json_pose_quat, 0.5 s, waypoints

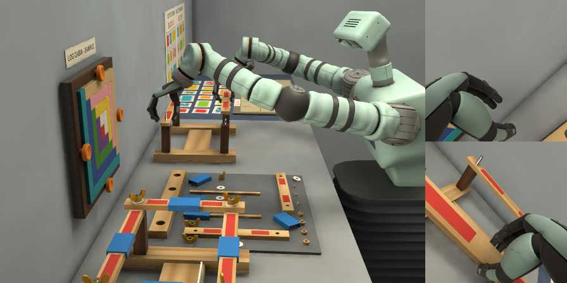R 595 -203 182, -7 -1 -100, 100 1 -7, 25, tips 12 18 104, 17 55 105, 3 56 105. L 753 178 225, 1 0 -100, -100 -2 -1, 35, tips 13 -16 104, 17 -63 105, 4 -63 105. Base. Camera 533 1510 625, 6 -94 -33, -100 -6 0
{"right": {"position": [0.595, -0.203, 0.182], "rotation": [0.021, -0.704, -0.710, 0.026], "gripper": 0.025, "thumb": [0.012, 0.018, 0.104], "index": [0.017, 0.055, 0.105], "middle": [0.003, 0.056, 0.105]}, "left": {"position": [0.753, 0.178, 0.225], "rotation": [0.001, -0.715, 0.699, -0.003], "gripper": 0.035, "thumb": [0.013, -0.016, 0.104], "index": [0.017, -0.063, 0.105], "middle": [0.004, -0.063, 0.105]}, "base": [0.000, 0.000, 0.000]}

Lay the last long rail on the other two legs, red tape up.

{"right": {"position": [0.594, -0.200, 0.182], "rotation": [0.023, -0.702, -0.711, 0.026], "gripper": 0.010, "thumb": [0.015, 0.034, 0.100], "index": [0.018, 0.045, 0.102], "middle": [0.004, 0.051, 0.103]}}
